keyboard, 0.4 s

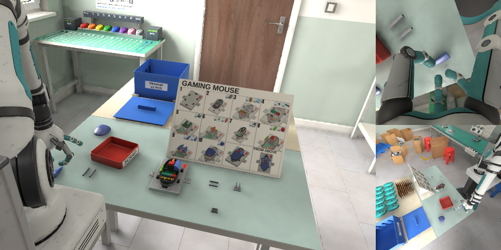R -403 626 770, 8 100 -1, -99 9 14, 30, tips 0 -23 132, 113 -37 129, 13 19 133, -13 18 133, -113 -37 129. Base. Camera 659, 3 50 87, 100 -7 0

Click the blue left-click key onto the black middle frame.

> d2 f22 e1
